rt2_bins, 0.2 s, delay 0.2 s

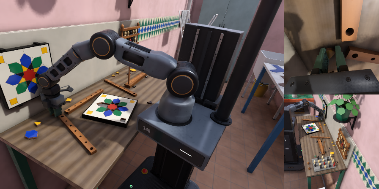R 317 -519 19, 0 -1 -100, -30 95 -1, 19. Base. Camera 616 210 561, -71 -49 -50, -61 79 10

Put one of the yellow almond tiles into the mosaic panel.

0 123 131 142 128 128 124 254 128 128 128
